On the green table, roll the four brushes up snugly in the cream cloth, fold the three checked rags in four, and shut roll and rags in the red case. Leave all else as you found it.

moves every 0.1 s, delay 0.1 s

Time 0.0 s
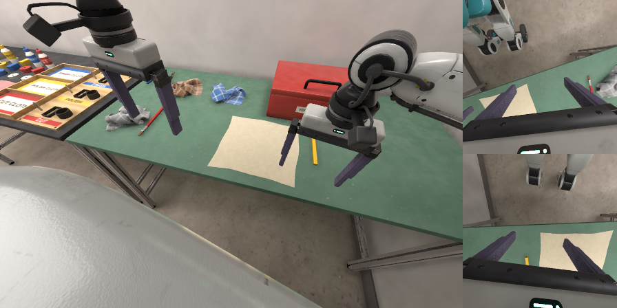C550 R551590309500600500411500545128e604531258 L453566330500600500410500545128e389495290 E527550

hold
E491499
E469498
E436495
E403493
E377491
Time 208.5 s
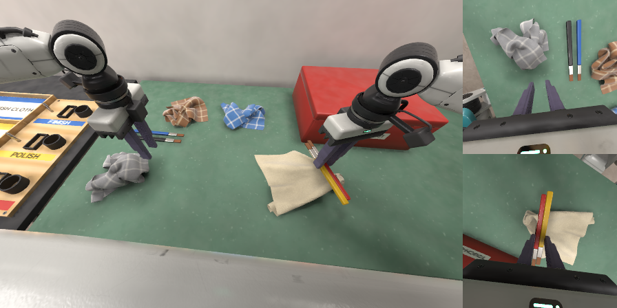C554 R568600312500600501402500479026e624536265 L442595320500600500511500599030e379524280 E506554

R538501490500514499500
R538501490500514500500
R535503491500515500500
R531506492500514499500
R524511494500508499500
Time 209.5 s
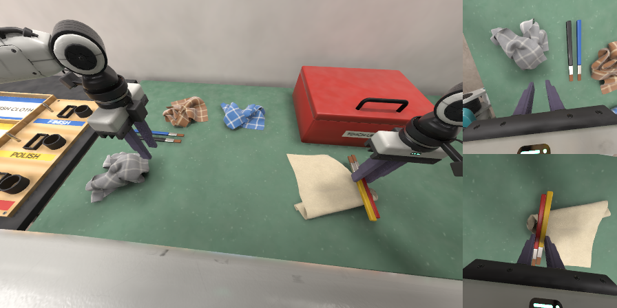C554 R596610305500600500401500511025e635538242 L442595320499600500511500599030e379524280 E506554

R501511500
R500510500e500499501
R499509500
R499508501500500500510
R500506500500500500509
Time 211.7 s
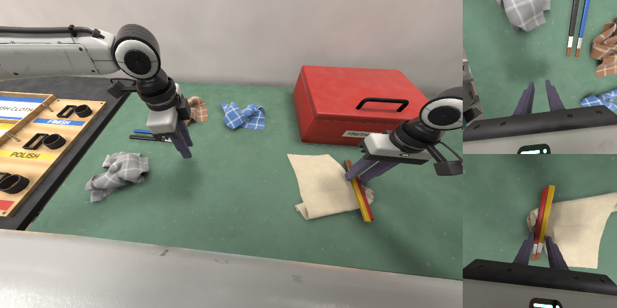C554 R596614309500600500401500512034e634539245 L471597322508600503492497600030e395522295 E506554

R502500513 L540502503501493496500e527496515
R502501509 L540501503501492496500
R501502505 L540501503501492496500
R500503503 L539502503501493496500
R500503502 L539502503501493496500
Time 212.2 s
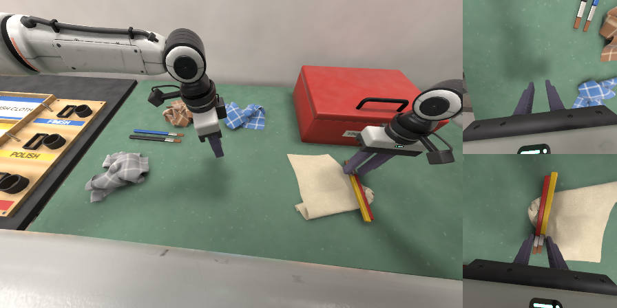C554 R597615315500600500401500512034e633539249 L493597324514599506477497597030e411521304 E506554

R500502501 L540502503501493496500
L540501502501493496500e532501508
L540501502501492496500e531499506
L539502503501492496500e532502505
L539502503501493496500e532504504
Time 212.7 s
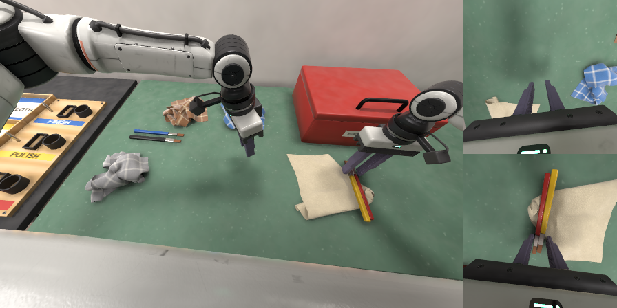C554 R597616315500600500401500512034e633539249 L515598325519598510463498593030e428522309 E506554

L540502503502493496500e532503502
L540502503502492496500e531502500
L539502503501492496503
L537503504501493496500
L534506504501493496500
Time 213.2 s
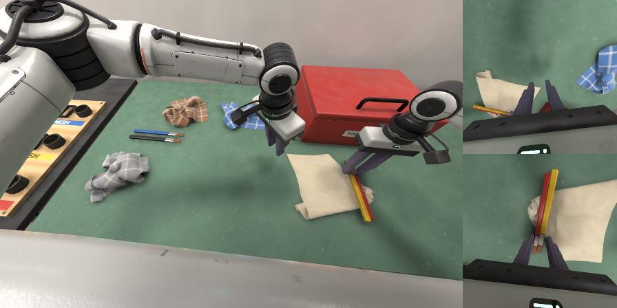C554 R597616315500600500401500512034e633539249 L537600327523596514450499587030e447524310 E506554

L529511503
L524515503501499499503
L519518503
L514518503
L509516502e510506497
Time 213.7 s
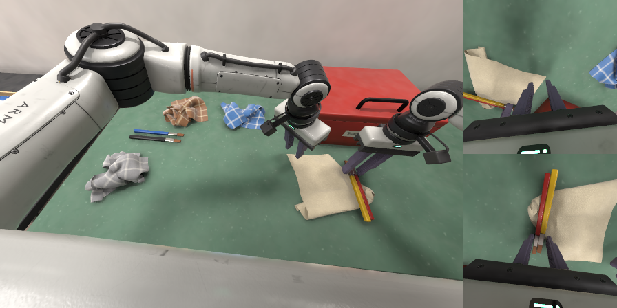C554 R597615315500600500401500512034e633539249 L552606329525595517445500583033e461530308 E506554

L506513501e506505498
L503510501e503505499
L501508500
L500508500
L500508500
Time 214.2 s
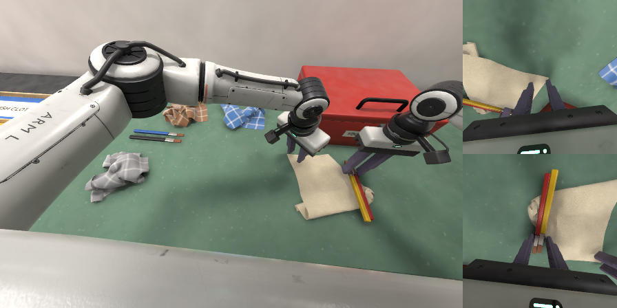C554 R597616315500600500401500512034e633539249 L555613330526595517445500583033e465534307 E506554

hold
hold
hold
L500501500
L500502500
L500503500
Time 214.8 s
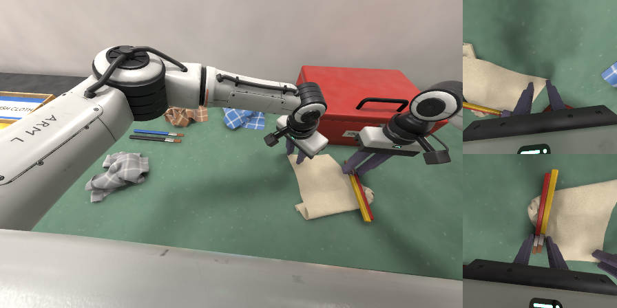C554 R597616315500600500401500512034e633539249 L555615330526595517445500583033e465535307 E506554

L501503501
L501502501
L501503500500500500497
L500503500500500500492
hold
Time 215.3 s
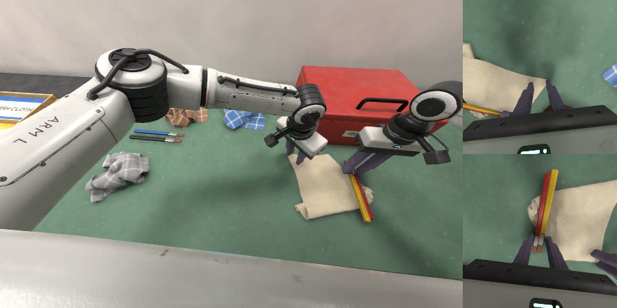C554 R597616315500600500401500512034e633539249 L555616330526595517445500583033e465536307 E506554

hold
hold
L500503500500500500497
hold
hold
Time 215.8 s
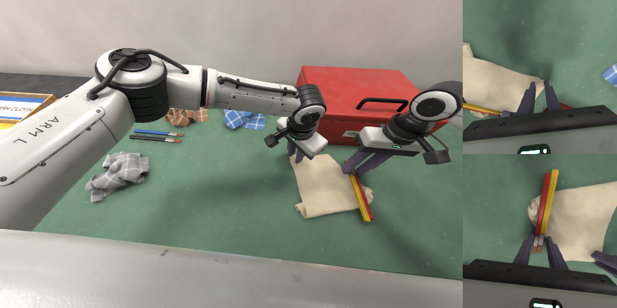C554 R597616315500600500401500512034e633539249 L555616330526595518445500583022e465536307 E506554

hold
L500503500499500500494
hold
L499503500
hold
L499503500500500500496
hold
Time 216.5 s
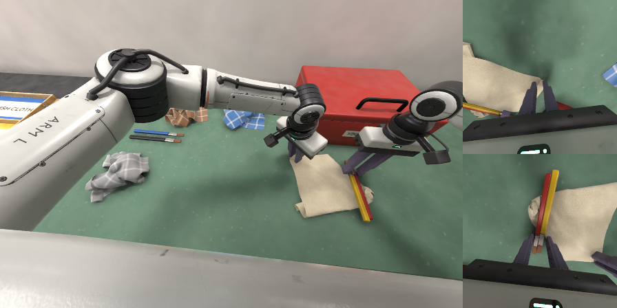C554 R597616315500600500401500512034e633539249 L555616330526595517445500583017e465536307 E506554

L500503500
hold
L500503500500500501496
hold
hold
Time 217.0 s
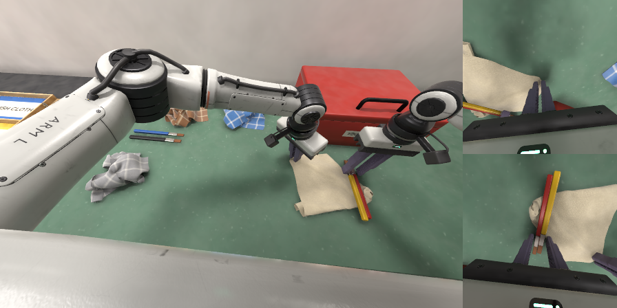C554 R597616315500600500401500512034e633539249 L556616330526595518445500583008e465536307 E506554

L499503500
L499503500499500500497
hold
L500504500500500500505
hold
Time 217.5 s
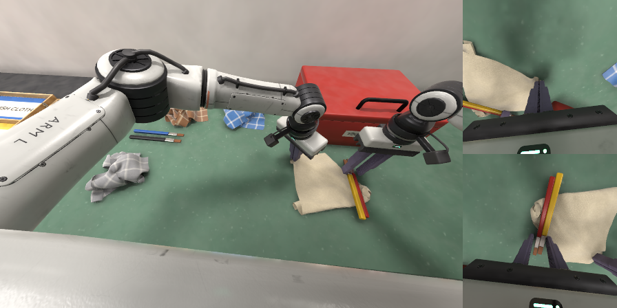C554 R597616315500600500401500512034e633539249 L555616330526595517445500583002e465536307 E506554

hold
hold
hold
hold
L499504500499500500495
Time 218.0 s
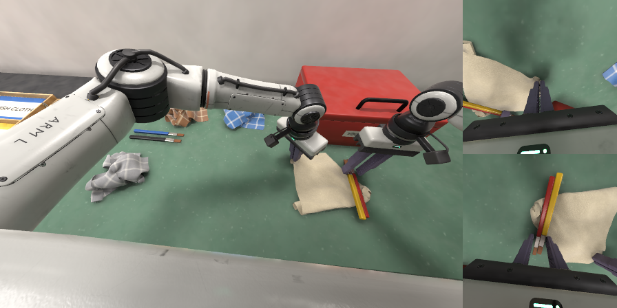C554 R597616315500600500401500512034e633539249 L556616330526595518445500584004e465536307 E506554

hold
hold
hold
hold
hold
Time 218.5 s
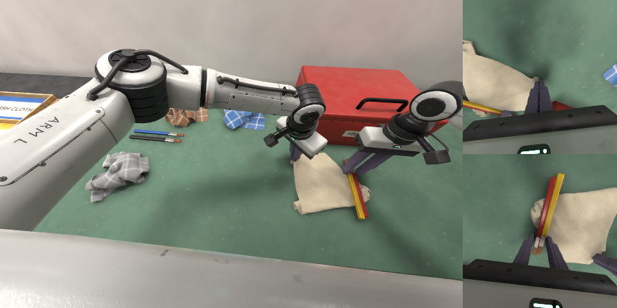C554 R597616315500600500401500512034e633539249 L556616330527595517445500584002e465536307 E506554

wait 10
L497498500
L493495499500499501500
L492493499
L492492499500500501500
L489494500
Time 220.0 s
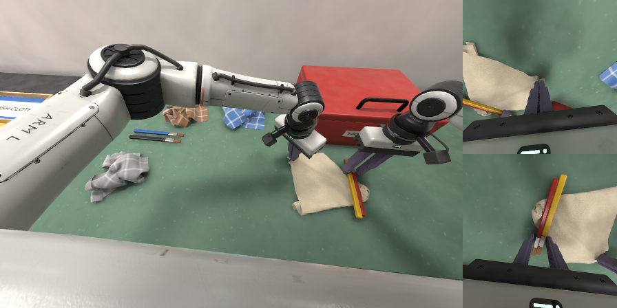C554 R597616315500600500401500512034e633539249 L553614329526595517444500583002e463534308 E506554

L487496500
L486498500
L485498500
L485498500
L485498500
